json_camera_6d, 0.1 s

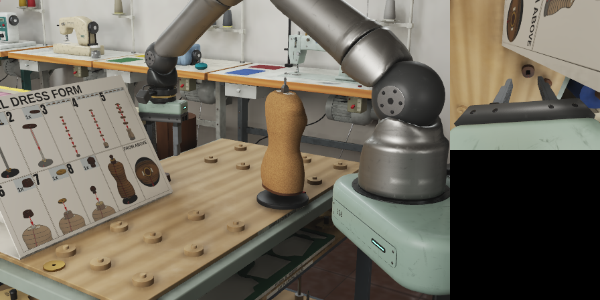R -147 -1 1470, 1 97 26, -94 -8 33, 53. Base. Camera 492, -1 -96 -27
{"arm": {"position": [-0.147, -0.001, 1.470], "rotation": [-0.335, 0.246, -0.909, -0.942, -0.078, 0.326], "gripper": 0.053}, "base": [0.000, 0.000, 0.000]}

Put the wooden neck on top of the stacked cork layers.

{"arm": {"position": [-0.155, 0.011, 1.476], "rotation": [-0.352, 0.260, -0.899, -0.936, -0.088, 0.340], "gripper": 0.053}, "base": [0.000, 0.000, 0.000]}
